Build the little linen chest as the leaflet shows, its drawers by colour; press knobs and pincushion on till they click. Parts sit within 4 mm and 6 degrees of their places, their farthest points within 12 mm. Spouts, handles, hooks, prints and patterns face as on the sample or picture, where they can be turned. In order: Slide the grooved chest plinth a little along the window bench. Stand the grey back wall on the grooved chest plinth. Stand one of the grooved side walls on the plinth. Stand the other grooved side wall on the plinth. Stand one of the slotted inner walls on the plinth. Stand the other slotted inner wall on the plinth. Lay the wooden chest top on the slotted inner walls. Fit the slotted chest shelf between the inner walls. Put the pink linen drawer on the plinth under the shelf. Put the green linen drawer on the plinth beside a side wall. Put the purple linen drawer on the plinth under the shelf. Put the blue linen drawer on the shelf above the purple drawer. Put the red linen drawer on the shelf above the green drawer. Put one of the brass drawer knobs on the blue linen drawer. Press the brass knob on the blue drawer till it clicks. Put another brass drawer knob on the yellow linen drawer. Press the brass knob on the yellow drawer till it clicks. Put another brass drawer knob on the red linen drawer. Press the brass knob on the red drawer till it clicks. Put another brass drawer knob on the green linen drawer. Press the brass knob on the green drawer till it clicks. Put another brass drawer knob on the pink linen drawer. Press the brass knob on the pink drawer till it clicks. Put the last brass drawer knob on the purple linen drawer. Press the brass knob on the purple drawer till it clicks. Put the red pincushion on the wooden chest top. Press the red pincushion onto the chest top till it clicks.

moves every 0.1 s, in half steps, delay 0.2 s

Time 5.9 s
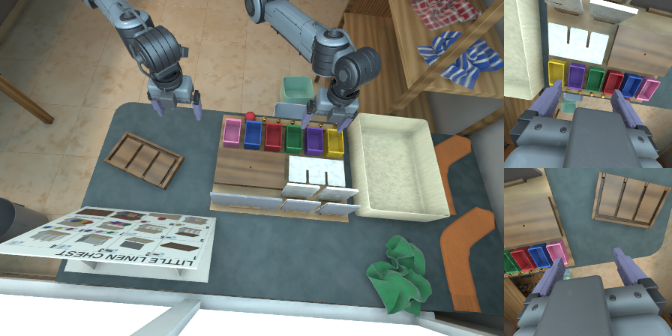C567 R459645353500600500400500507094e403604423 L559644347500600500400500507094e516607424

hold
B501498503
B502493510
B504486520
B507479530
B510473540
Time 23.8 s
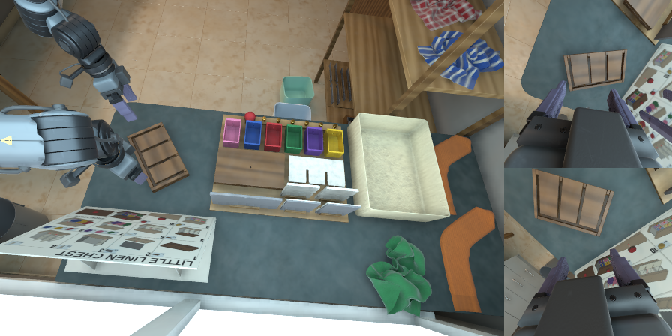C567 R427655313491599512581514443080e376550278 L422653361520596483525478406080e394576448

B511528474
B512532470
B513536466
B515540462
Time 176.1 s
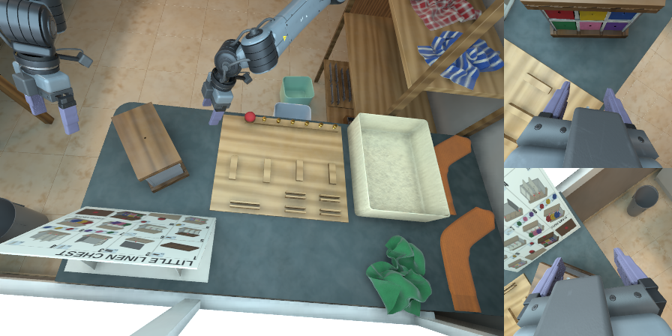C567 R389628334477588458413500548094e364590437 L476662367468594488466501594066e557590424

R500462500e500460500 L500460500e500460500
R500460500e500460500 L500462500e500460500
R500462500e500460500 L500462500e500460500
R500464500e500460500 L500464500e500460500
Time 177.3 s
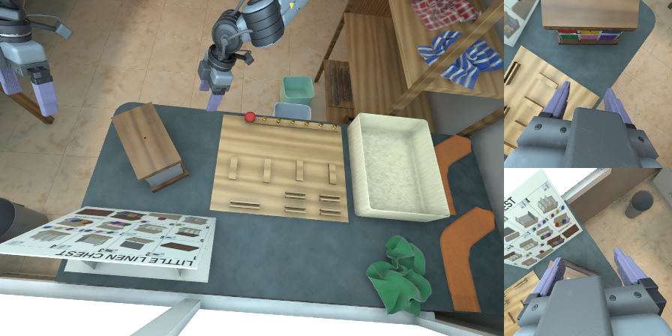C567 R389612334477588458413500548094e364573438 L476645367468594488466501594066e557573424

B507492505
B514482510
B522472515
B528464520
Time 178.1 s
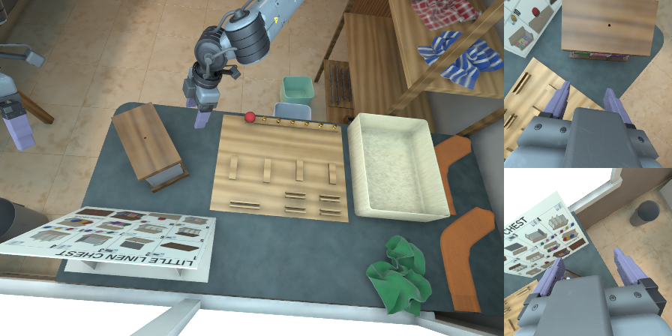C567 R382612306481588456409500541094e348573408 L466645347469594485458501591066e541573411

B537454527
B533458524
B529464520
B522473515
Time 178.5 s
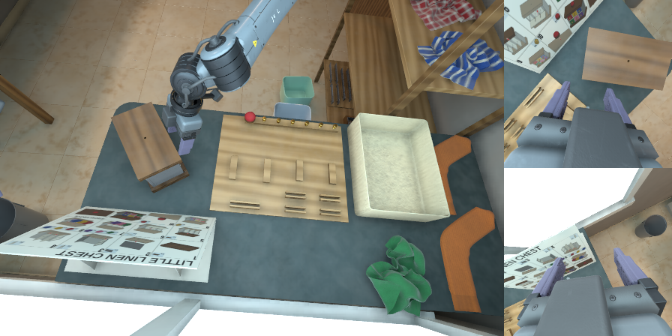C567 R377612279484588455406500533094e335573378 L457645327470594482451501587066e528573397

B514482510
B507491505
hold
hold
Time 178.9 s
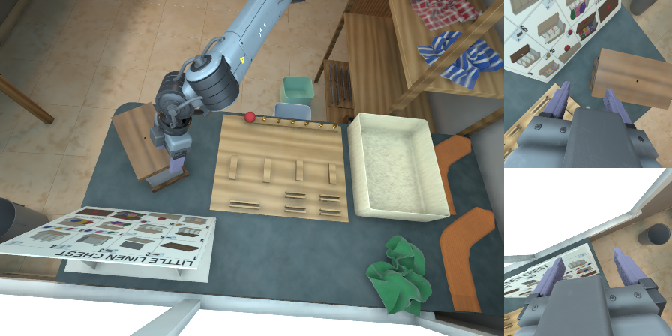C567 R376612268486588455405500530094e331573365 L454645318471594482448500585066e522573390

hold
hold
hold
hold
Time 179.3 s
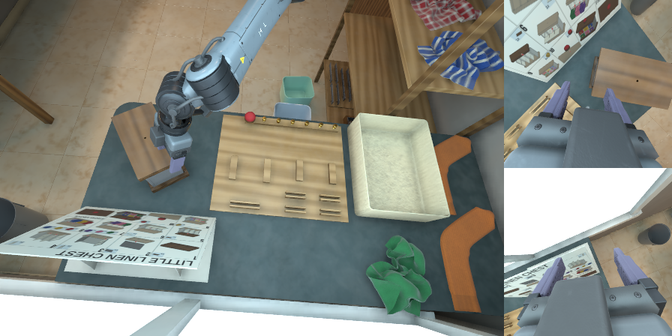C567 R376612268486588454405500530094e331573365 L455645318471594482448501585066e522573390

L513508512501500499462
L531518529501502496500
L552528552507508487500
L570538569513514477500
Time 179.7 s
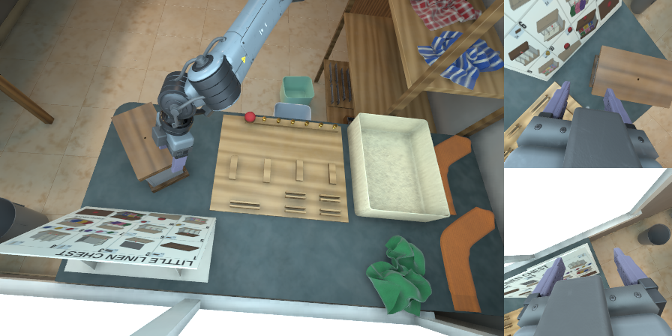C567 R376612268486588454405500530094e331573365 L459648323473595483449501586066e524572393

L582542577517518470500
L590544582517520464500
L592544584517520461500
L590544585516522460500
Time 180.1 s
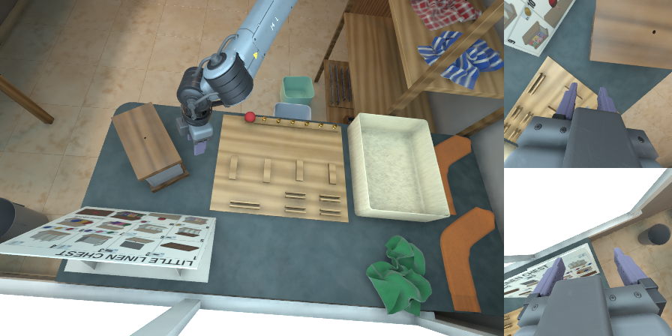C567 R376612268486588454405500530094e331573365 L475656337492600496460501592028e530570397

L590542582513522460500
L592540581513520460500
L590540579512520459500
L589542578509522459500
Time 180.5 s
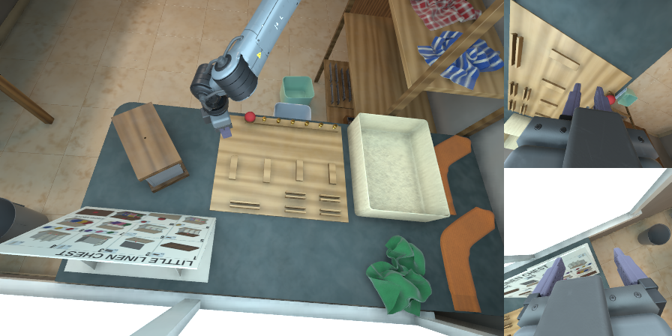C567 R376612268486588455405500530094e331573365 L495666356522597505475500597028e533568401

L589542578506522459500
L589542575504520460500e514488480
L580542570503518465500e502494469
L570542560502514472500
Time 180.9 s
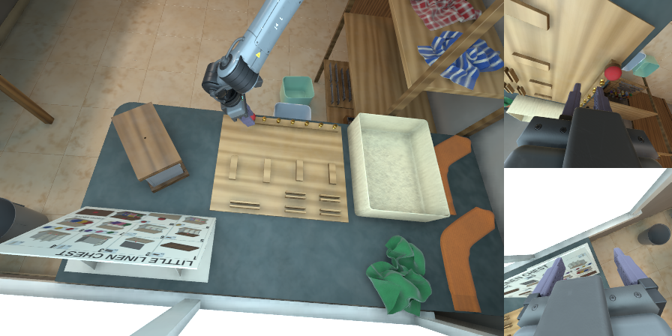C567 R376612268486588455405500530094e331573365 L517676375555583504493500600028e537565400

L548538542501508482500
L525530523501504493500
L506518508
L501506501500500500500
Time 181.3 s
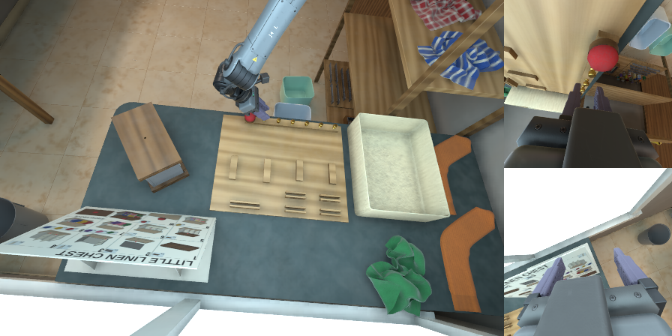C567 R376612268486588454405500530094e331573365 L526683383565576501499500600028e535566395

hold
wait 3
L500500503
hold
L499500501
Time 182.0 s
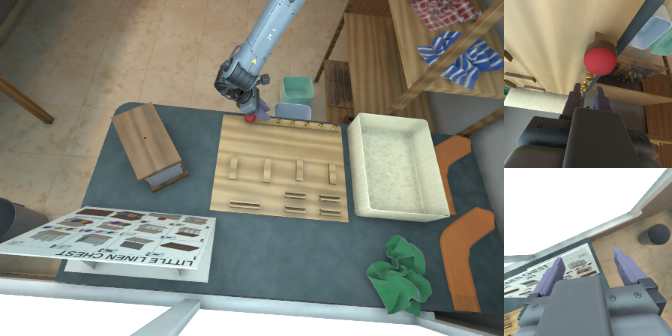C567 R376612268486588454405500530094e331573365 L526684383565576501499500600028e534567395

hold
hold
hold
R503510517498504496460
R510522537497508492460
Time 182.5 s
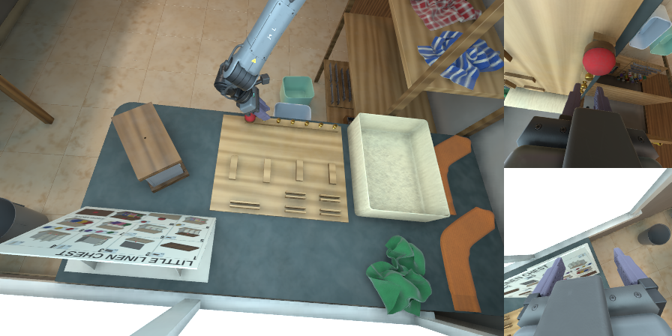C567 R376612268486588454405501530094e331573365 L526684383565576501499500600028e534567395

R515536563497514486460
R518546580495518482500
R521554594494520478461
R523556598494522475500e463466525
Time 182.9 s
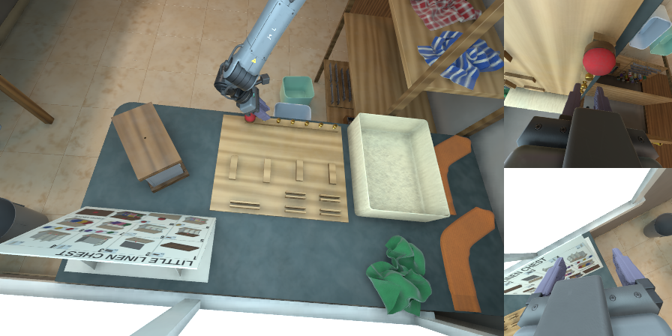C567 R379621283491588453410513541067e322567369 L526684383564576501499500600028e534567395

R526558601494522475500e489482544
R526558601494522478500e508492562
R524558603494522478500e515490572
R523558601495522476500e513486570
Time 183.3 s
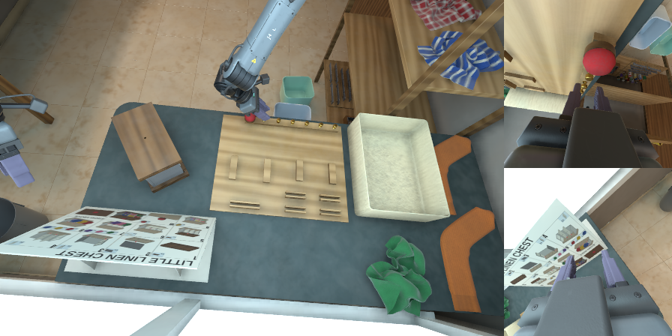C567 R385633306499586449422531554050e318562379 L526684383565576501499500600028e534567395

R524562597503520473500
R527566591513518471500
R525566570527510471500
R524560550539504471500e465484467
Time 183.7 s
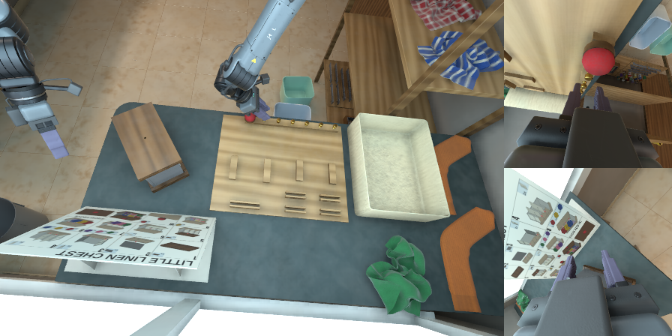C567 R390648327510588454439542567050e319558391 L526684383564576501499500600028e534567395

R517552535543500475500e469492454
R515548531543498477500e488504461
R514548532545498476500e505518466
R515550534549498474500
